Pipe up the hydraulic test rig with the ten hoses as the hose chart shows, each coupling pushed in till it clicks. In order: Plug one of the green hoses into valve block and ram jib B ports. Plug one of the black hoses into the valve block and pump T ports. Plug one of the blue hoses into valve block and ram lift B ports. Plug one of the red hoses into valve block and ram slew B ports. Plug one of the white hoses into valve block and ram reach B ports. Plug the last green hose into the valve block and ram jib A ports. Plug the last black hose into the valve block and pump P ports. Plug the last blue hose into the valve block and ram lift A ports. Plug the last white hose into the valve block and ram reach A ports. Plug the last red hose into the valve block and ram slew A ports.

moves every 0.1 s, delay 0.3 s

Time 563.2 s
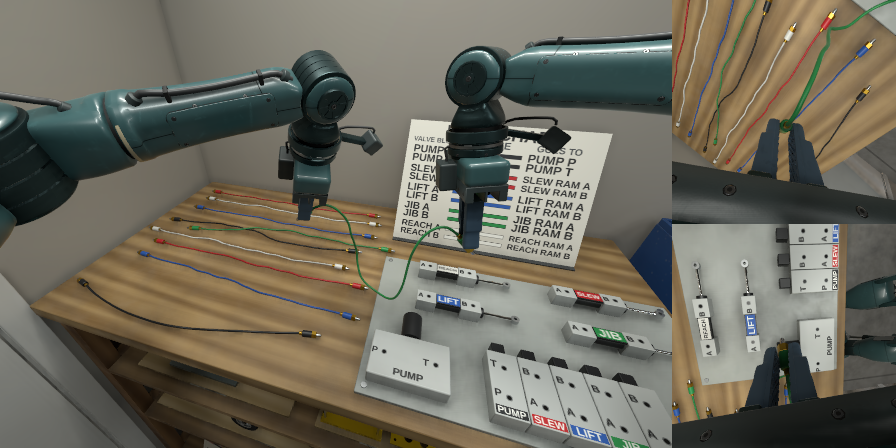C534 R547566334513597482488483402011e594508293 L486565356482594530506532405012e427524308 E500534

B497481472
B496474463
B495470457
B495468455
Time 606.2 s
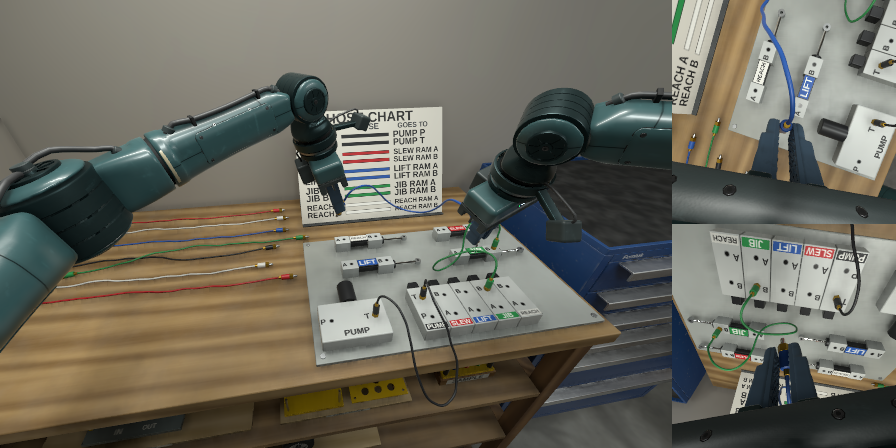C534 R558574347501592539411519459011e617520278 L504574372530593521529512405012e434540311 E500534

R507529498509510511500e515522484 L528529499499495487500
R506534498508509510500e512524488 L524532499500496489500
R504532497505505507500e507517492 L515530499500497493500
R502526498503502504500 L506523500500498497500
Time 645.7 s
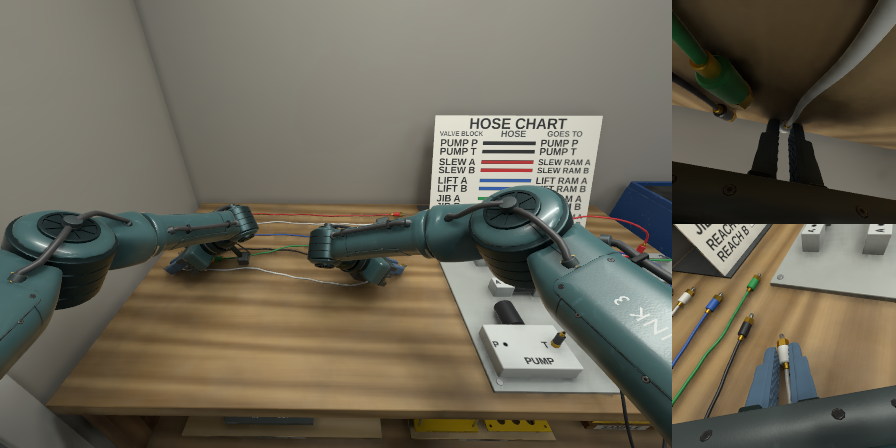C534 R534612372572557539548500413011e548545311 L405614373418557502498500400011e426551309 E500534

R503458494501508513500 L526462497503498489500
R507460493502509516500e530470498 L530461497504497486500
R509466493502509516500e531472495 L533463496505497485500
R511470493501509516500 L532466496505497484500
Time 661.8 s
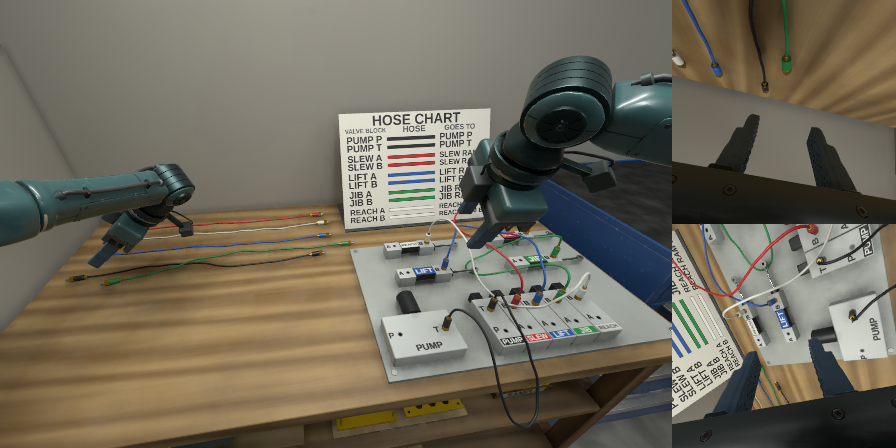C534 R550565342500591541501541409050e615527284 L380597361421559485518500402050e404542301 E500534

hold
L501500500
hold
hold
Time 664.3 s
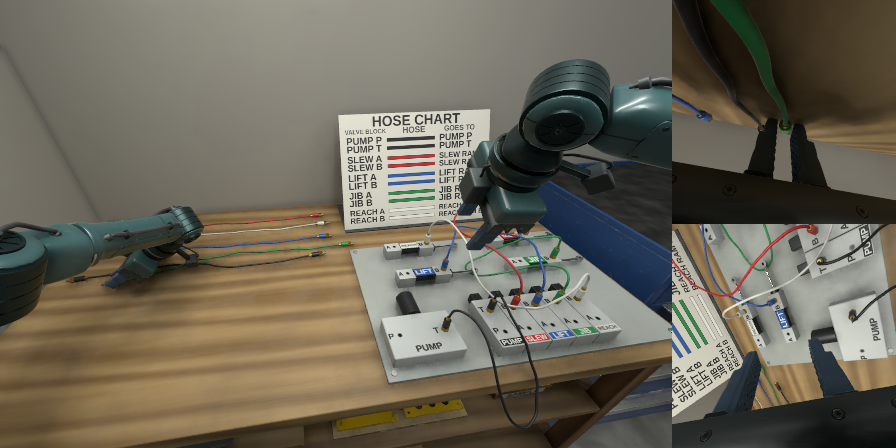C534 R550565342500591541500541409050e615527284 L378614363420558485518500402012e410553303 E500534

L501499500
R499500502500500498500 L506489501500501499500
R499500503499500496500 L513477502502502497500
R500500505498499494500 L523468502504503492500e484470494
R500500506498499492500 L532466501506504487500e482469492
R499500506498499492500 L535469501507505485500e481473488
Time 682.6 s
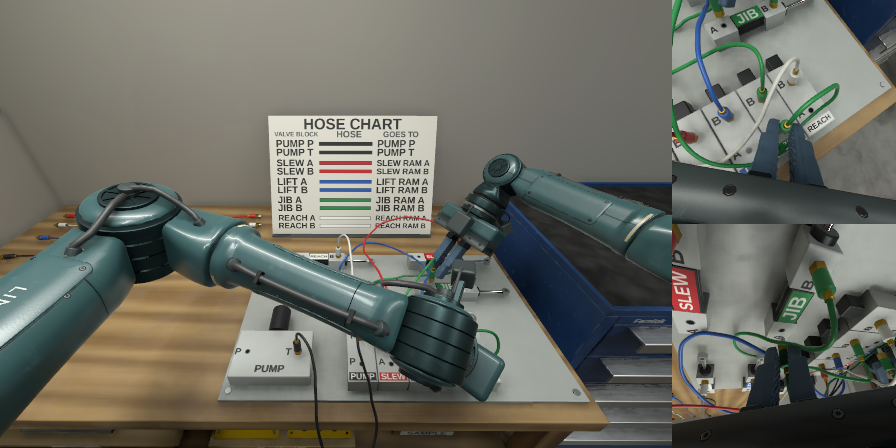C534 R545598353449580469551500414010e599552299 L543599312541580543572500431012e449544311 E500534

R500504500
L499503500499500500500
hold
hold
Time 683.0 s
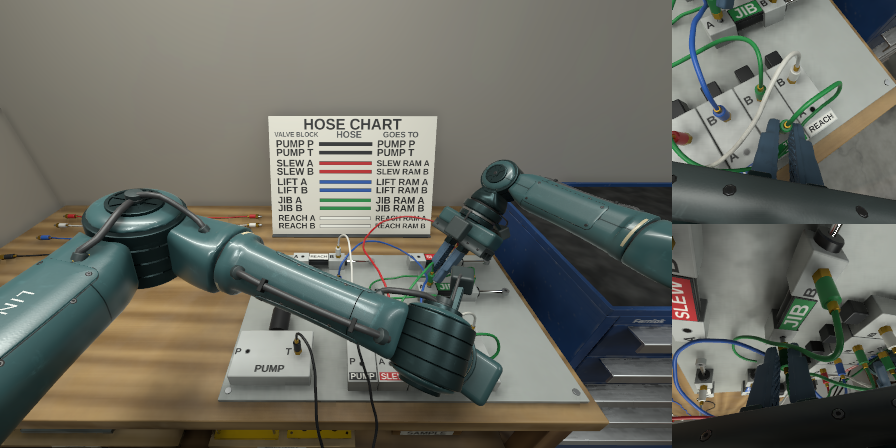C534 R545601353449580469551500414010e599553299 L543601312542580544572500431012e449546311 E500534

R499507500 L500507500
R499512500 L500512500
R499516500 L499515500
R499518500 L499517500
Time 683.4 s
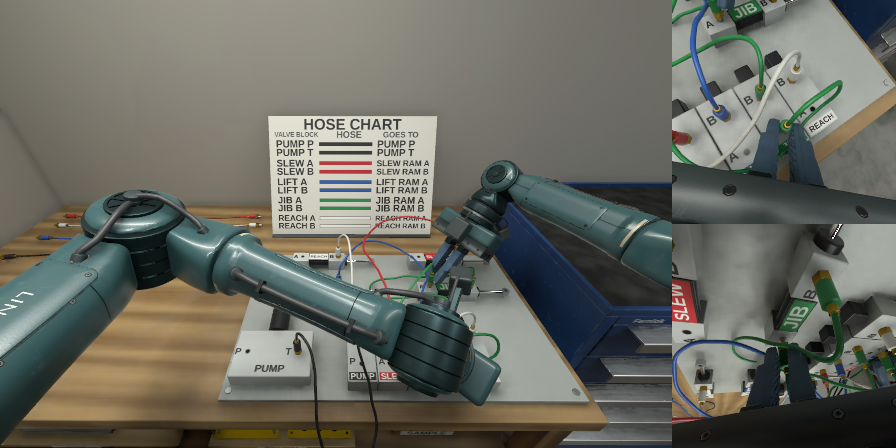C534 R545601353449580469551500414010e599553299 L543601312542580543572500431012e449546311 E500534

R499517500 L500516500
R499514500 L499514500
hold
R499513500 L499513500
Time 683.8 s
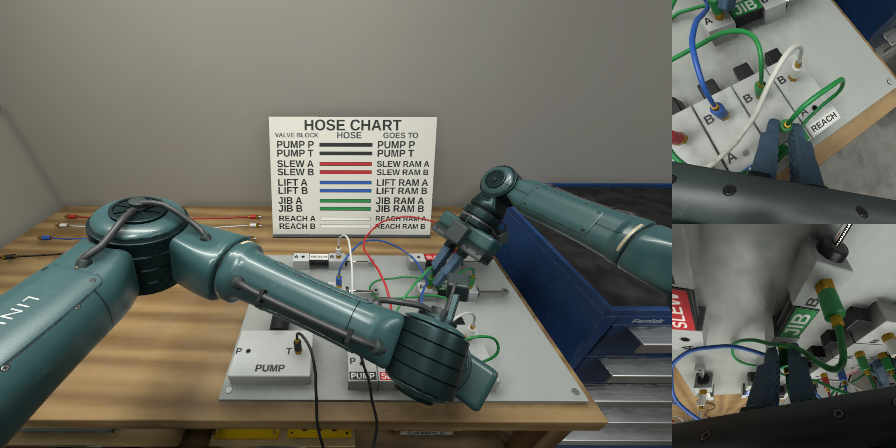C534 R546603353448579469551501414010e599555300 L543603313543578545572500431012e449548311 E500534

R499507500 L499506500
R499500500 L499500500
R499499500 L499498499
hold
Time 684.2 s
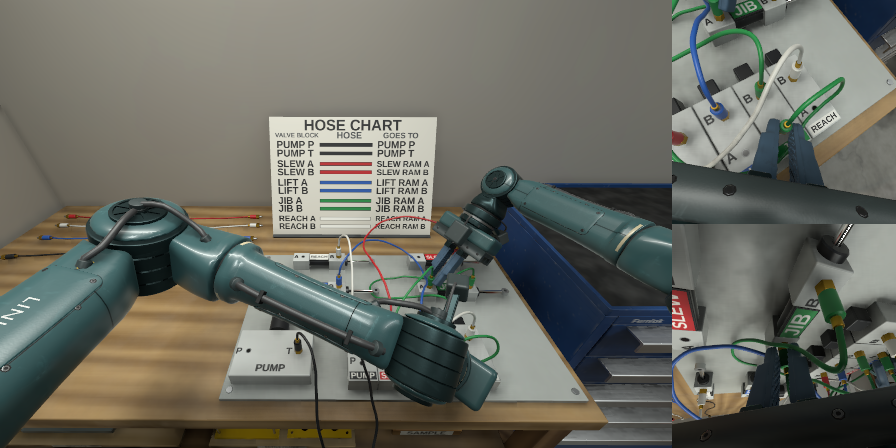C534 R546603353448579469551501414010e599555300 L543603313543578545572500431012e449548311 E500534

hold
hold
L499499500
R500500500500500500512 L500500500500500500511
hold
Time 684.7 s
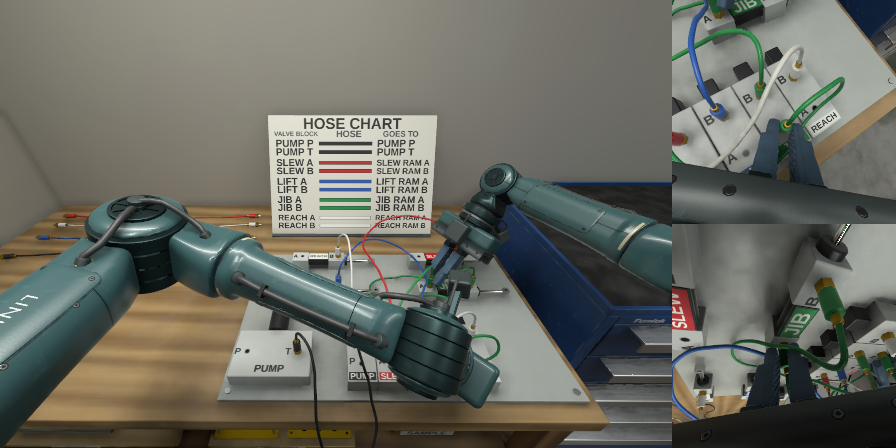C534 R545602352449580469551500414010e599554299 L543603312542580543572500431012e449547311 E500534

hold
R500501500
R501499500 L499499500
R505491503 L495490495
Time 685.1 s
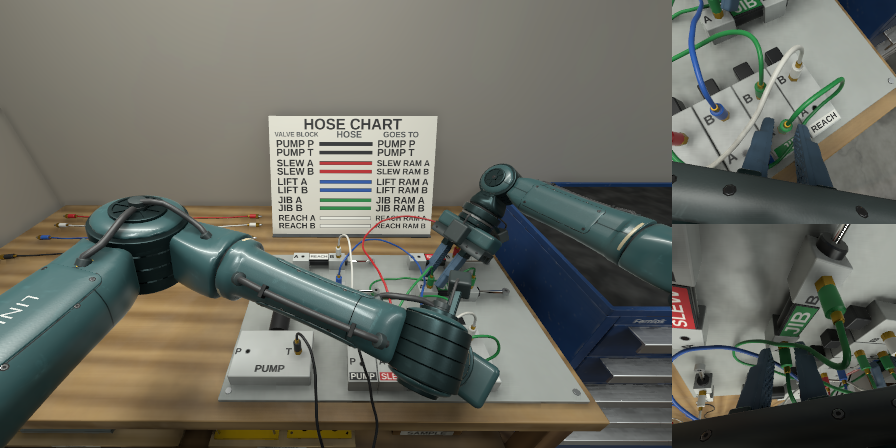C534 R545602353449580469552500414022e599554299 L543603312542580543572500431023e449547311 E500534

R511481506 L490478490e493485501
R514472508e498492501 L487466487e490477501
R515465510500500500528e496481505 L484459488500500501528e489473500
R513462509501499498500 L479461496499502504500
R508461509503499495500 L471466506498505508500
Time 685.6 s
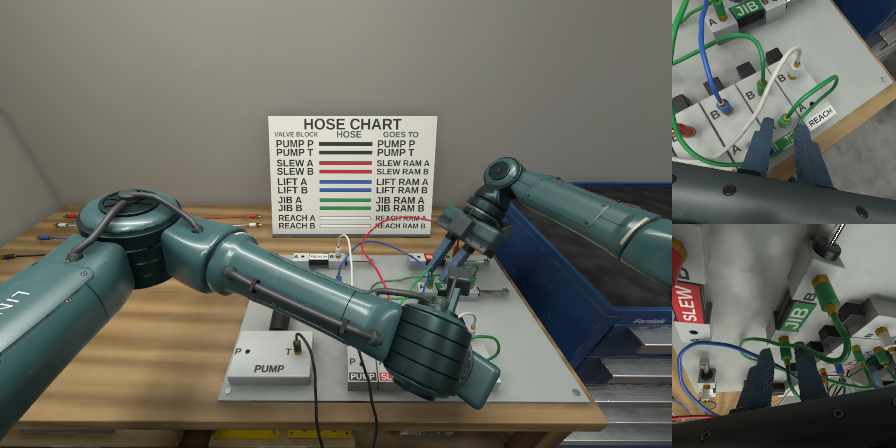C534 R549597354449580469551500414022e599552299 L540597309542580543572500431023e446542311 E500534

R502470508505499492500 L464474515497507512500
R498478508507500489500 L459480521497508514500
R496484508508499487500 L458485524497508515500
R495486508508499487500 L458487524497508516500
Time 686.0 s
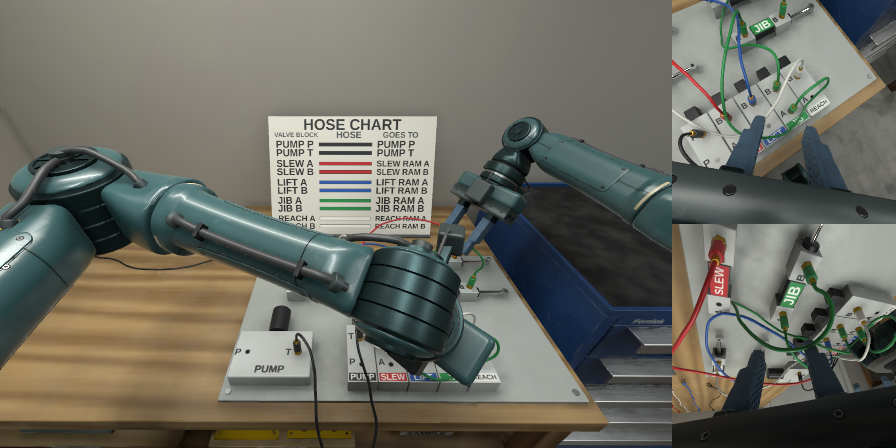C534 R553581359453584472552500415049e596542302 L529580309537584540568504427048e436531310 E500534

R495488508508499487500 L458488525496509516500
R496489507509499487500 L457489525496509516500
R495489507509499488500e494484502 L457490525497508515500
R495489507508500488500e492483502 L458490525498508515500
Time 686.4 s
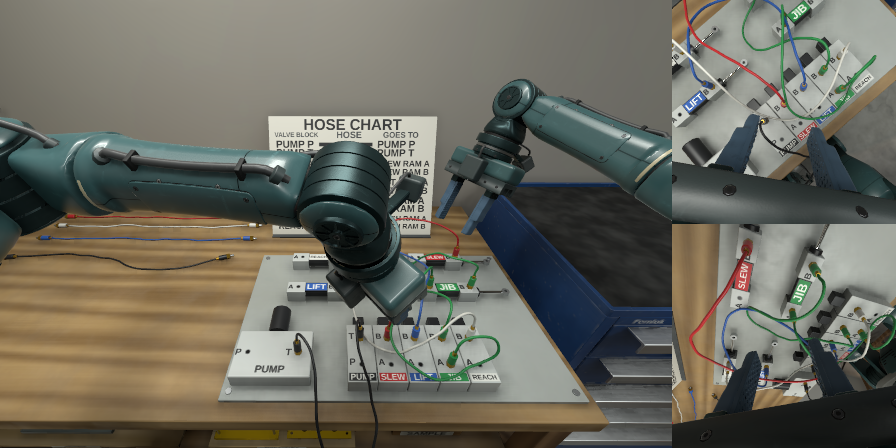C534 R552574361468593481553500415050e594537302 L513574317524591533558514420051e426527307 E500534

R495490507508500487500 L458490525498509516500
R494490507508499487500 L458490525497509516500
R495490508508499487500 L458490526497508516500e493490494
R495490507508499488500 L460491525497508515500e494490494
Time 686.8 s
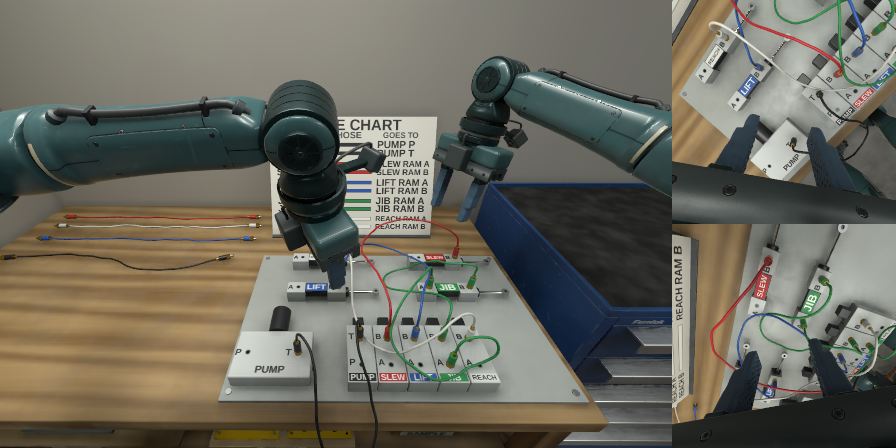C534 R549569365489599495554501416050e590529303 L492569330503597526541522411051e416523303 E500534

R496492505507500490500 L467492520498507512500
R497494504505500493500 L477494514499505509500
L488497507
hold
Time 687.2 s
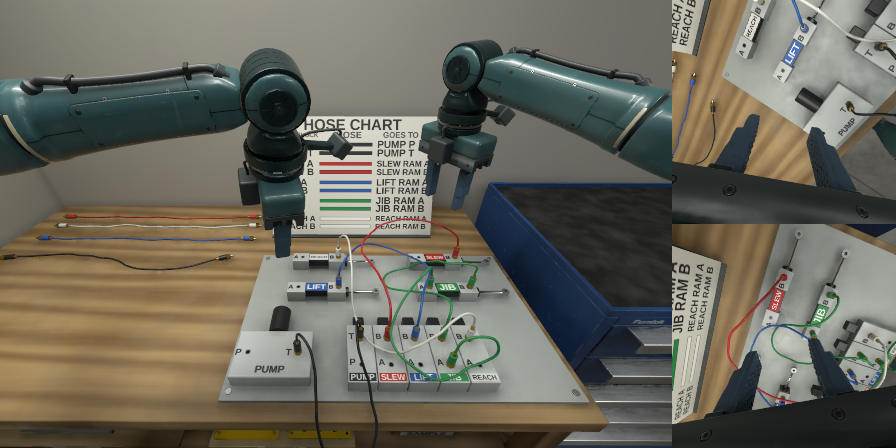C534 R547565368508599507555502417050e586524304 L474565340485596522524525406051e413519301 E500534

R500500500 L500500500500500501500
hold
hold
hold
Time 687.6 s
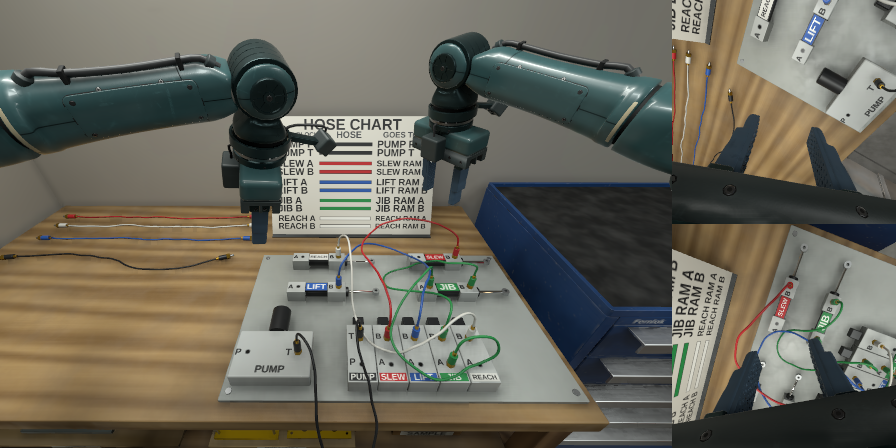C534 R547564369512599510555502416050e585523304 L470564343480596522520526405051e413519301 E500534

hold
hold
R500500500500500499500 L501501500
hold
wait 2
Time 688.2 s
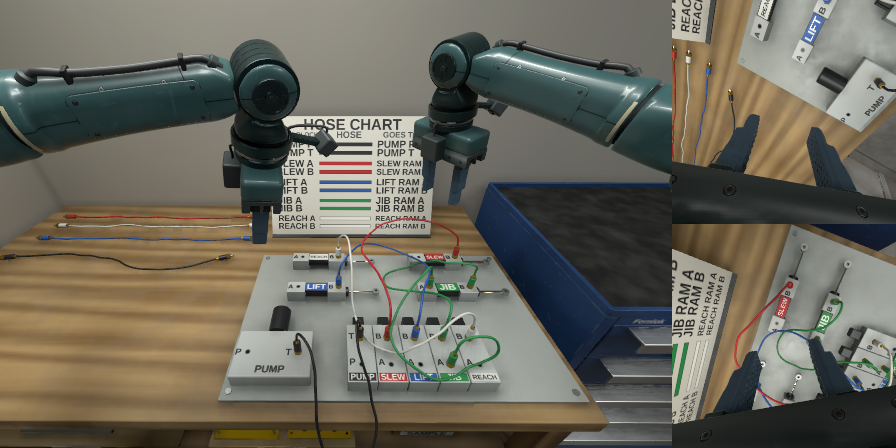C534 R547564369512599510555501416050e585523304 L470564343479595522519526405051e413519301 E500534

B500501500
B500503500
B500506500
B500510500
B500513500
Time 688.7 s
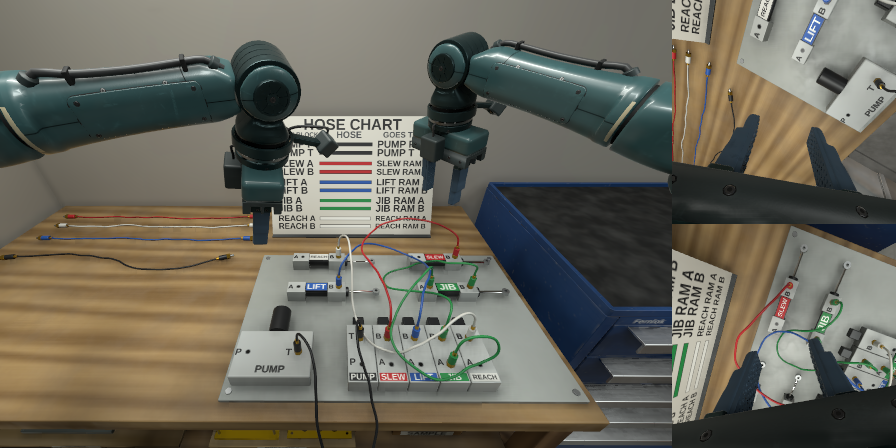C534 R547564369513599510555501416050e584523304 L470564343479595521519526405051e413519301 E500534

L499500500 B500516500
B499519500
B499522500
B499525501
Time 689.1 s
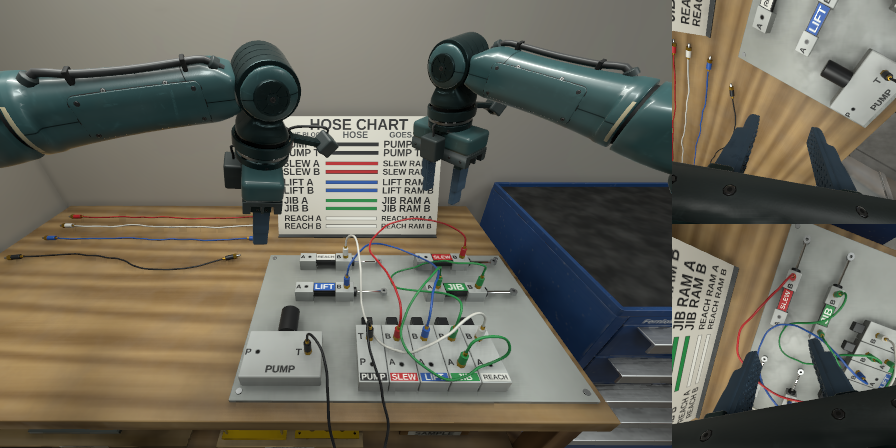C534 R547564369513599510555501416050e585523304 L470564343479595521519526405051e414519301 E500534

B500527501
B500529500
B499531500
B499533500
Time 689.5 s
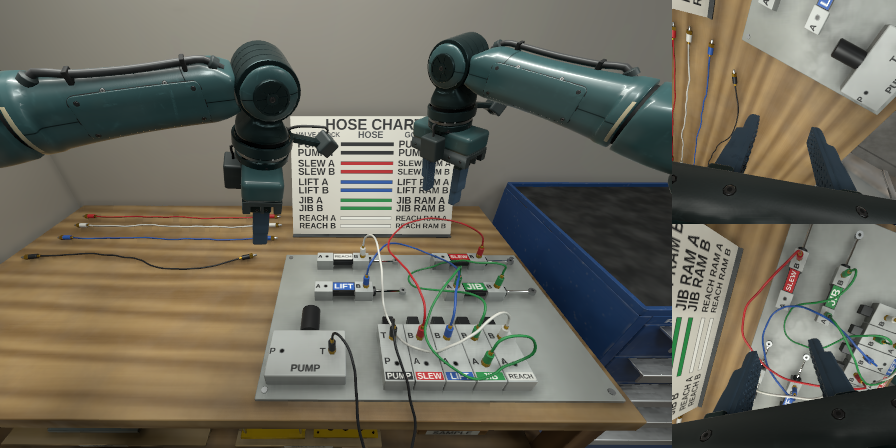C534 R547564369513599510555501416050e584523305 L470564343479595522519526405051e413519301 E500534

B499535500
B499536500
B499537501
B500538501
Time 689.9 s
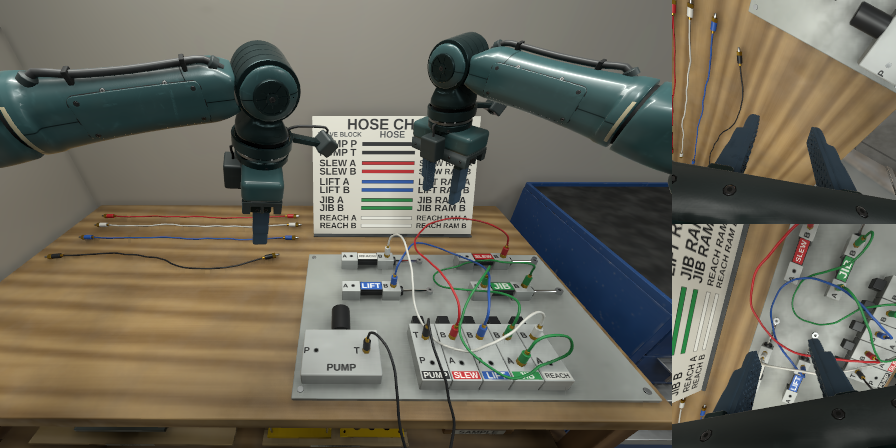C534 R547564369513599510555501416050e586523305 L470564343479595522519526405051e415519301 E500534

B500539500
B499539500
B499539501
B499538501
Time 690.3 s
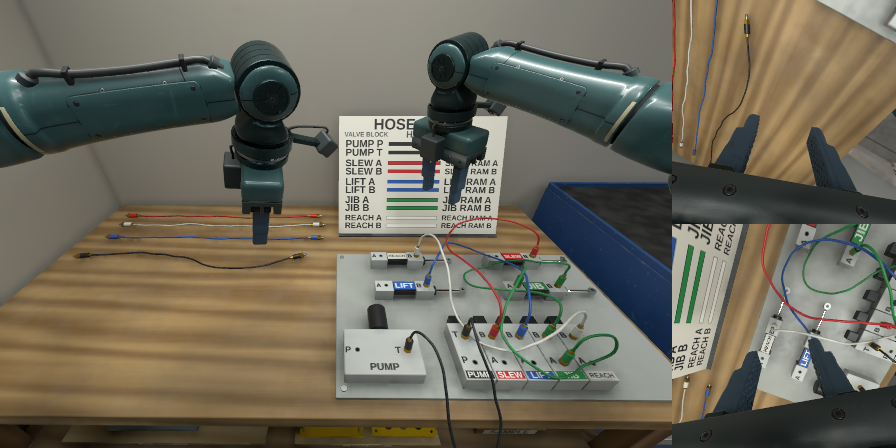C534 R547564369513599510555501416050e587523305 L470564343479595522519526405051e415519301 E500534

B499538500
B499537500
B499536500
B500534500
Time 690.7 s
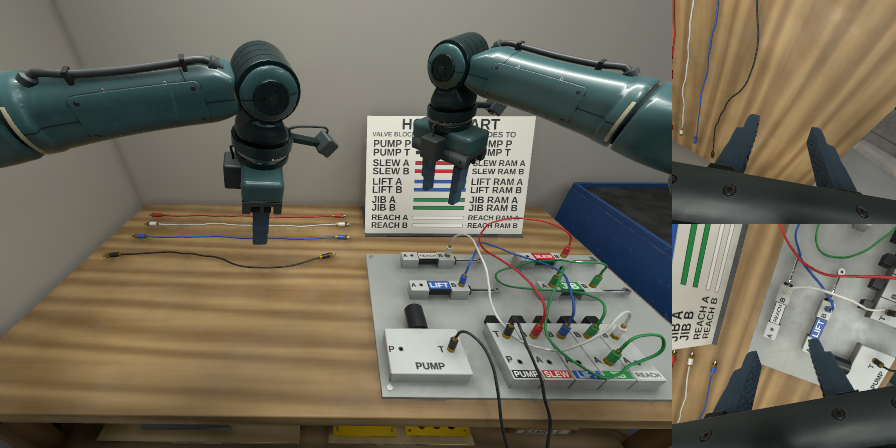C534 R547564369513599510555501416050e584523304 L470564343479595521519526405051e413519301 E500534

B500532500
B499530501
B499529501
B499527500
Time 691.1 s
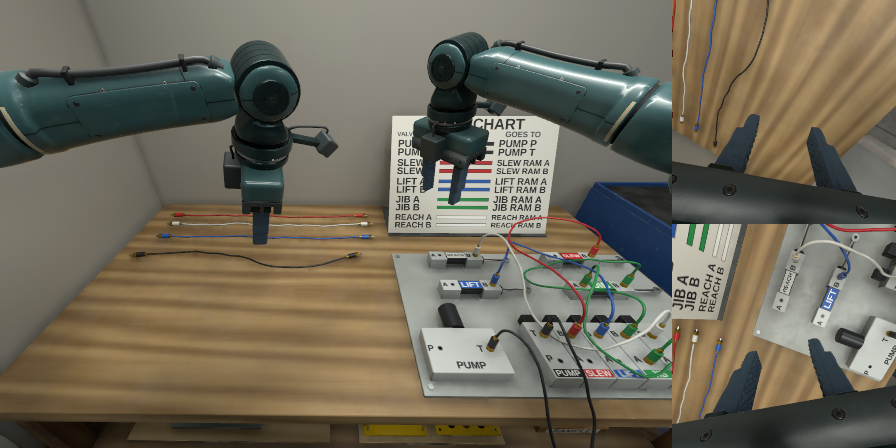C534 R547564369513599510555501416050e585523304 L470564343479595521519526405051e413519301 E500534

B500524500
B500521500
B500518500
B499514500
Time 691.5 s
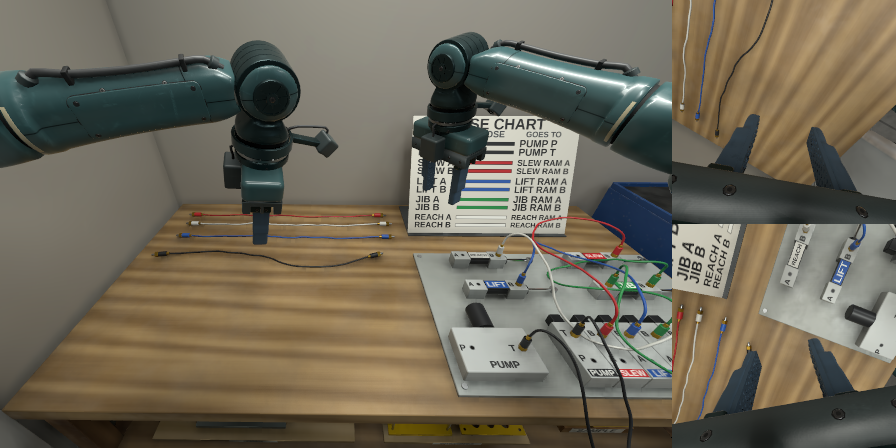C534 R547564369513599510555501416050e585523305 L470564343479595521519526405051e413519301 E500534

B499511500
B500509500
B500506500
hold
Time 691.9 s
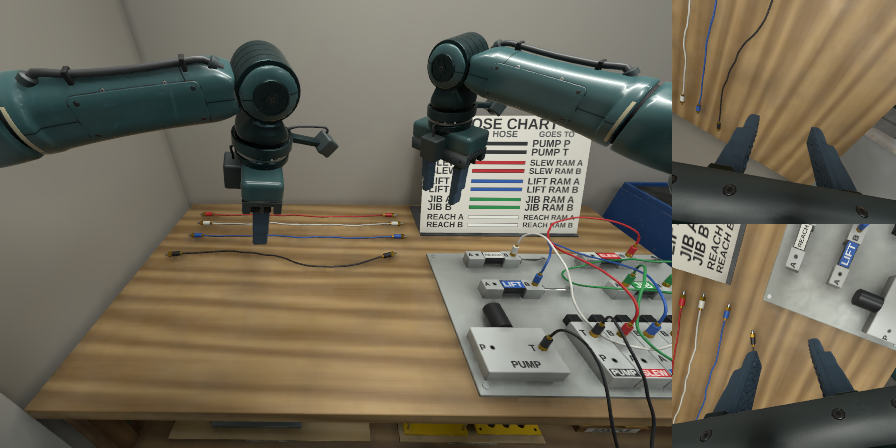C534 R547564369513599510555501416050e585523305 L470564343479595521519526405051e414519301 E500534

hold
hold
hold
hold
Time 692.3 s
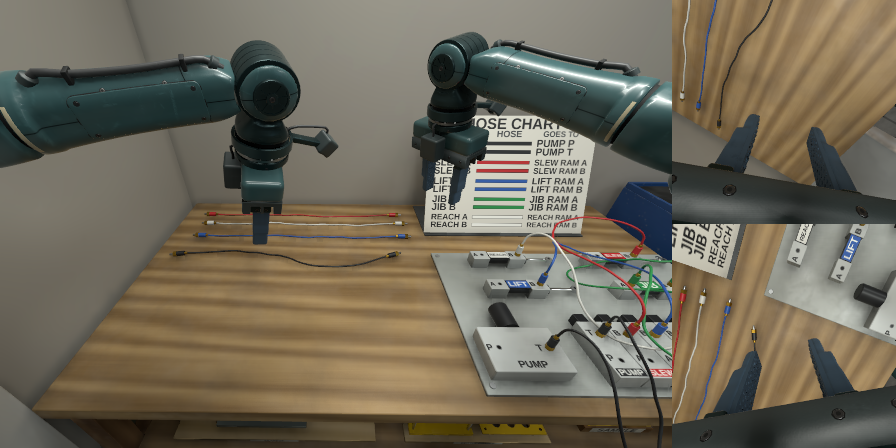C534 R547564369513599510555501416050e585523304 L470564343479595521519526405051e413519301 E500534

R498504502502500497500 L489504506499502504500
R496508505504500494500 L478508514498505508500
R494512508506499491500 L467512521498506511500
R493514509507499489500 L460514524498507513500
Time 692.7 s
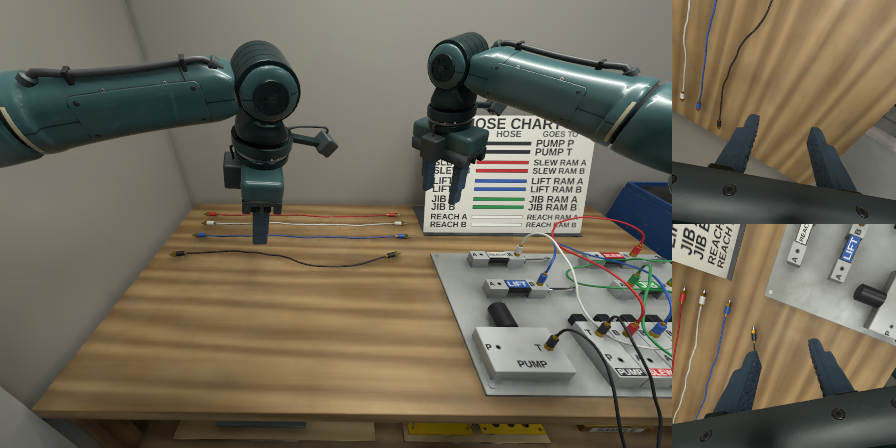C534 R547564369513599510555501416050e585523305 L469564343479595522519526405051e413519301 E500534

R492515509507499488500 L458516526497508515500
R492515510507500488500 L459516526497509515500e497504500
R493516510508500489500 L459516526498509515500e498503500
R493516509508499489500 L459516526498508514500
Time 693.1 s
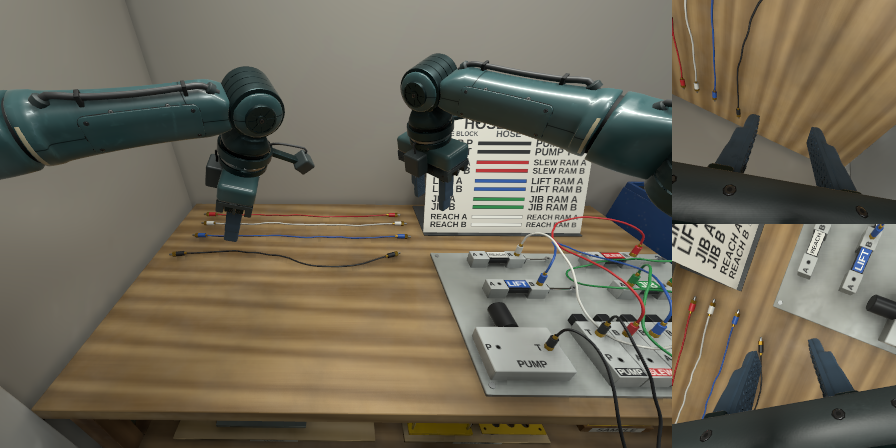C534 R543570373529593521556501417050e579524307 L452570354462590521503523403051e410522301 E500534

R492517509508499488500 L460517526497508514500
R492517510507499488500 L460517526498508514500
R492519509507499488500 L460519526498508515500
R492520509508499489500 L461520526498508514500
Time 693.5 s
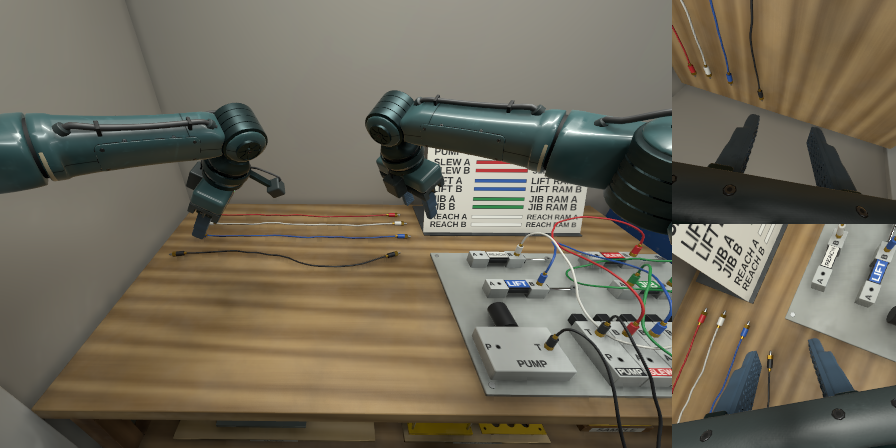C534 R541576376542585530557501418050e573526309 L436577364448582522488519403051e410524301 E500534

R492523509508499489500 L463521525498509514500
R492525509507500488500 L464523524498508513500e505514505
R492530508507500489500 L467527523498507512500e508516506
R493532507506499491500 L471530521498507511500e508521506
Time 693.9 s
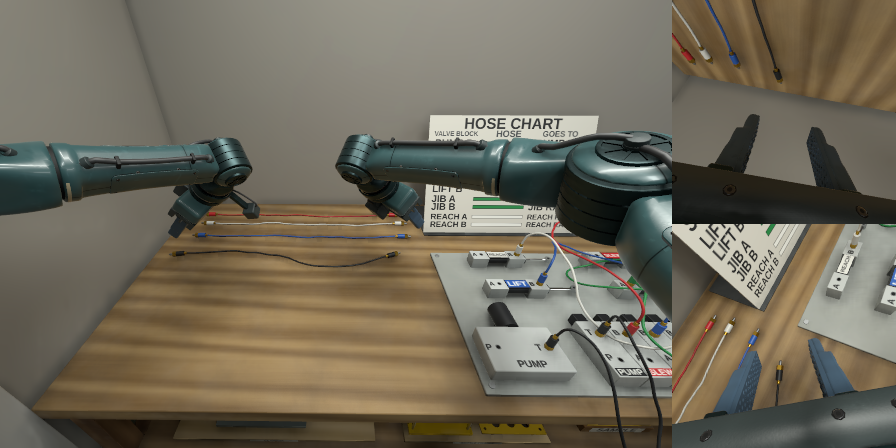C534 R537586381557571541558501419050e562533311 L416586376432569527471509405051e410531303 E500534

R496528504504499494500 L481529514499505508500e507520504
R498521502502500497500 L491524507500503504500e506514503
R500511500501500499500 L498513503e503507501
R500503500
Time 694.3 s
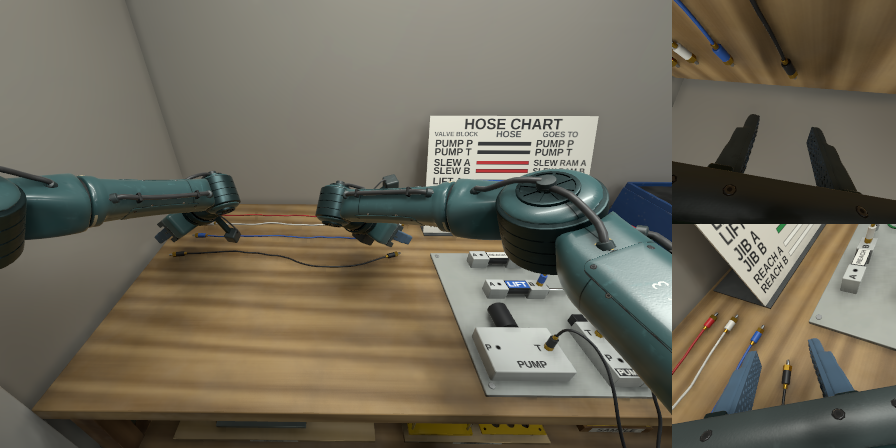C534 R534599384566558547558500419050e551543312 L404599385425558531462500408051e414539305 E500534

hold
hold
L500500500
R500500500
R499505501500498500477 L500505501500498500478
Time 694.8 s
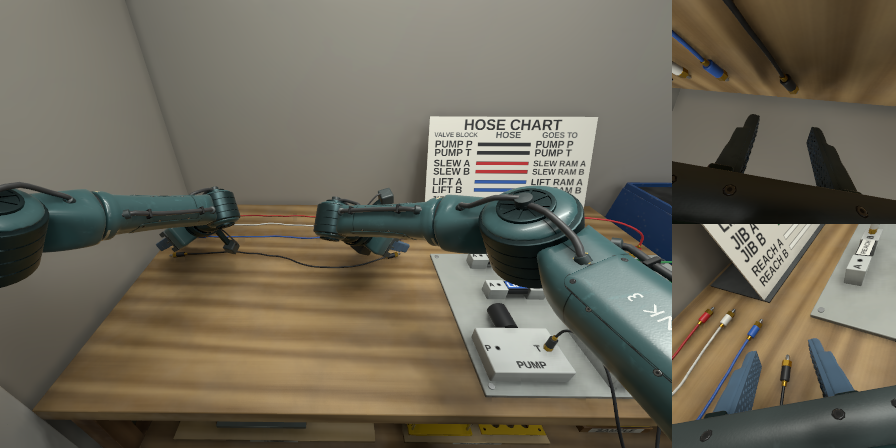C534 R534602384567557548558500419050e550545312 L403603385425557532461500408051e415541306 E500534

R498514504500494500500 L501514503500494500500
R498520505500493500500 L502521503500494500500
R499522504500495500500 L502523501500496500500
R499520501 L501520500501498500500
R499515500500499500500 L500515500
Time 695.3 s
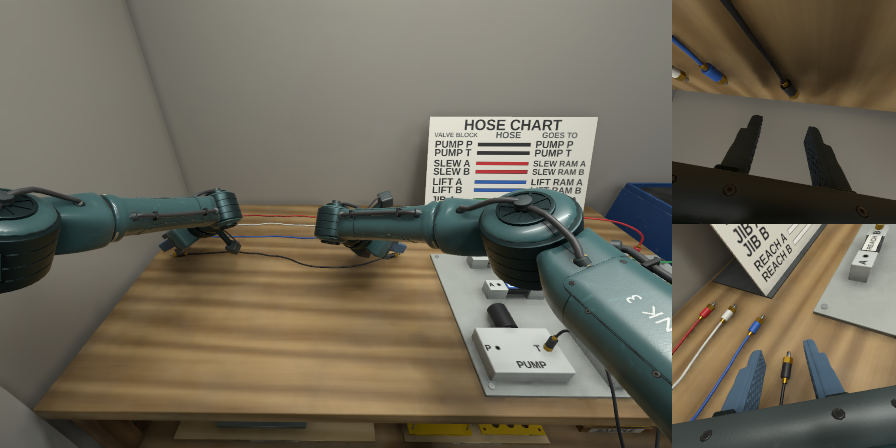C534 R533606385564557551563500422031e550547312 L403607386423557528466500406035e420547307 E500534

R499509500 L500509500
R500503500
hold
hold
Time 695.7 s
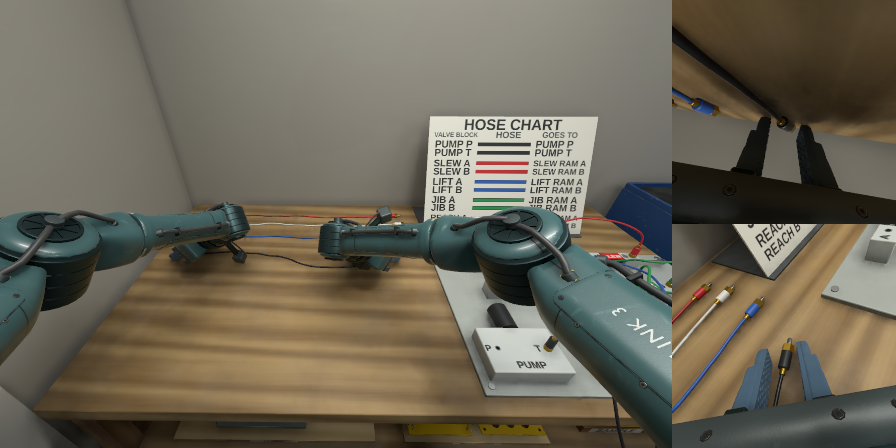C534 R533614386562557553565500424027e549552311 L404614386422557526469501405028e423552308 E500534

hold
L500501501499500500472
hold
L500501500
hold
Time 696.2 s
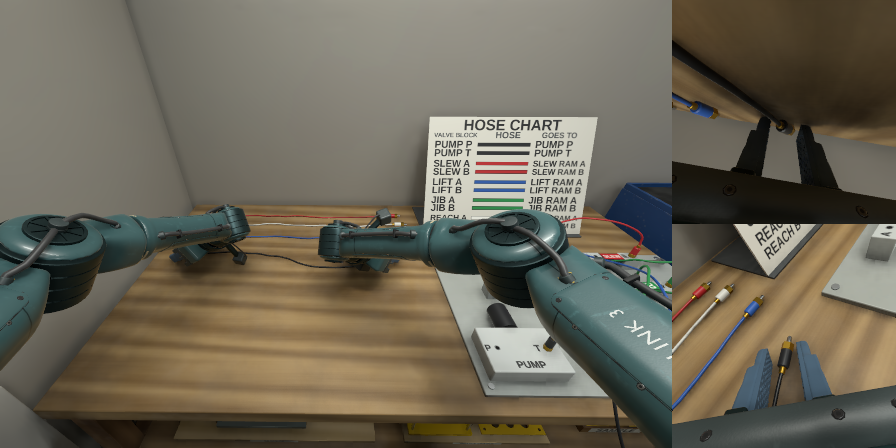C534 R533614386562557554565500424027e549552311 L403614387422557526468501405027e423552308 E500534

hold
hold
L500500500
L504498501
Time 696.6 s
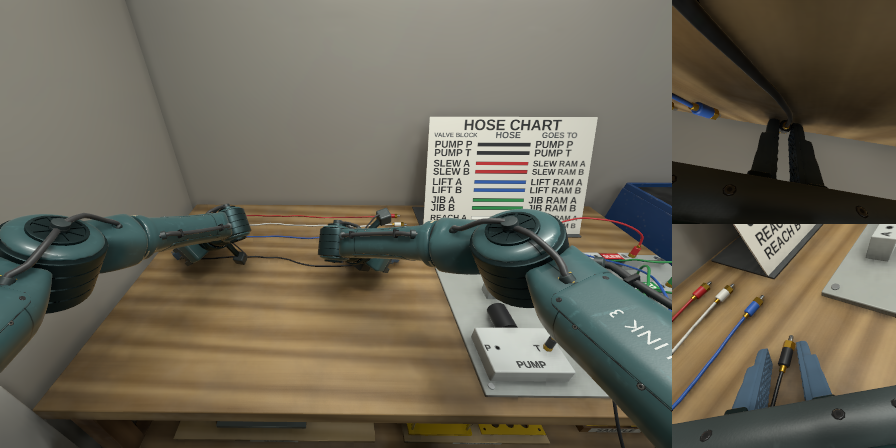C534 R533614386562557554565500424027e549552311 L404614387422557526468500405012e423552308 E500534

L507495502
L506495502
hold
hold
hold
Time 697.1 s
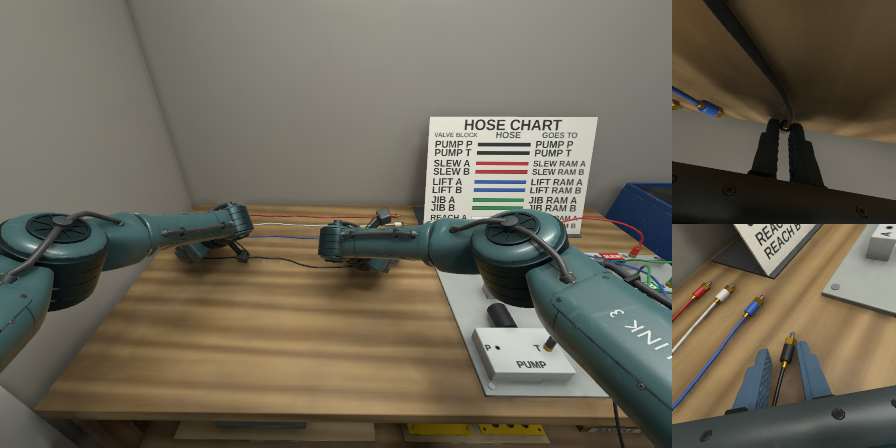C534 R533614386562557554565500424027e549552311 L405613387422557526469500405012e424551308 E500534

hold
hold
L501500501
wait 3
R505502501
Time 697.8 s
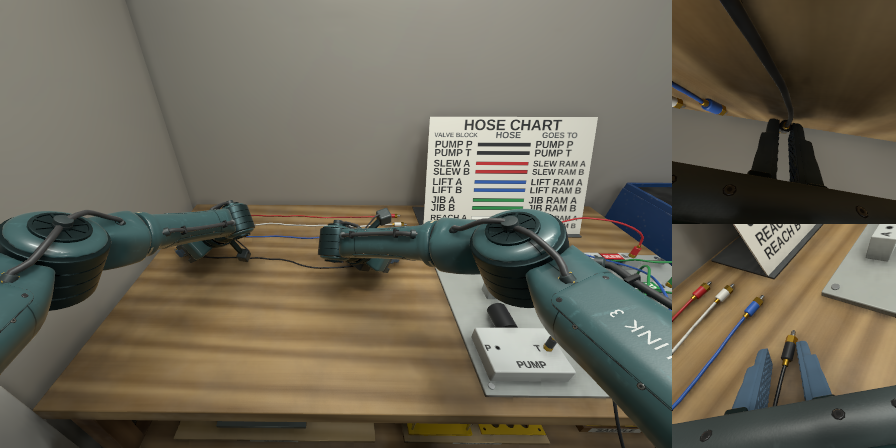C534 R533614386562557554565500424027e549552311 L406612387422557526468500405012e425551309 E500534

R508501501499500501473
R509501501
hold
hold
hold
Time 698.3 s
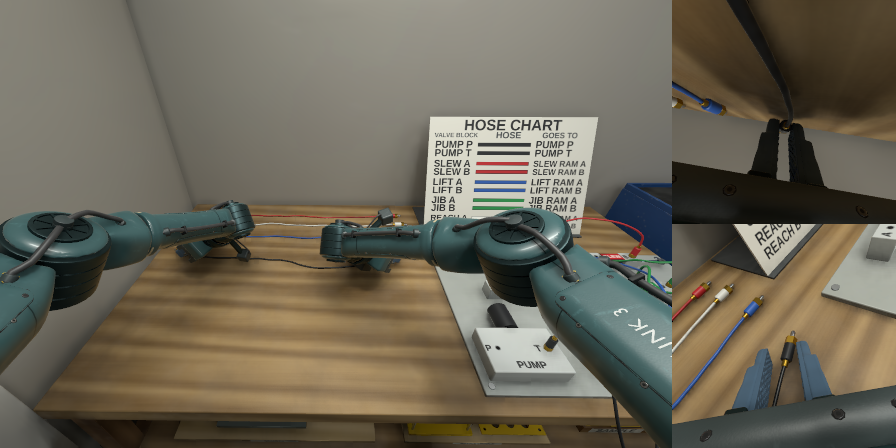C534 R534614386562558554565500424018e552551311 L406613387422557526468500405012e425551308 E500534

hold
R500499500 L501499500
R499489499500501501500e501488501 L506490499500499499500
R498477496501502503500 L513479496500499497500
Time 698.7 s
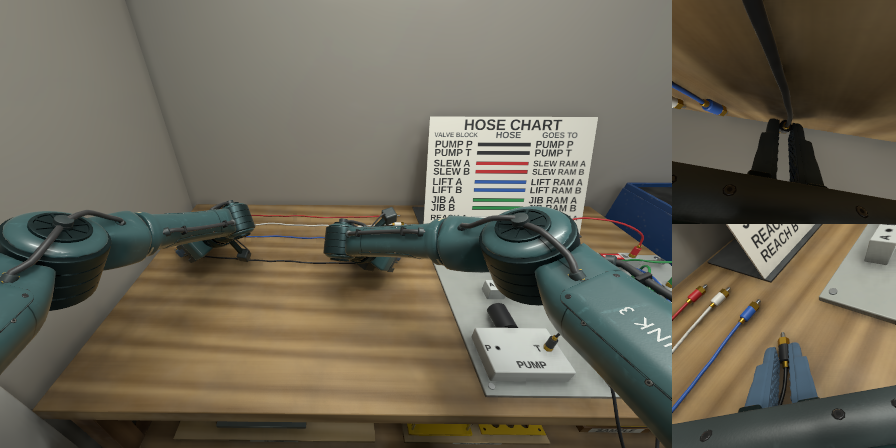C534 R535614386562558553565500424011e552551311 L406613387422557526468500405012e425551308 E500534

R503467489501505507500 L524472492500498494500e495476500
R510463483502508510500 L532470488500497492500
R515465481502510513500 L537470485500497491500
R518470480502511513500 L538473484499497490500
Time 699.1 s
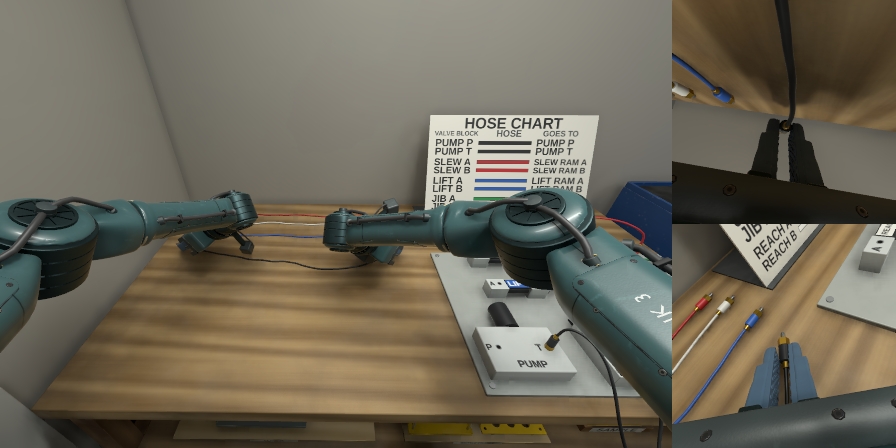C534 R535607385561559552564503423011e553546312 L410606386424560525469501405012e423547308 E500534

R519472480502511513500 L539475483499497488500
R519475480502511513500 L540477482499496488500e503482499
R520477479502511514500 L541477481499496488500
R521478479502510514500 L543478481499496488500
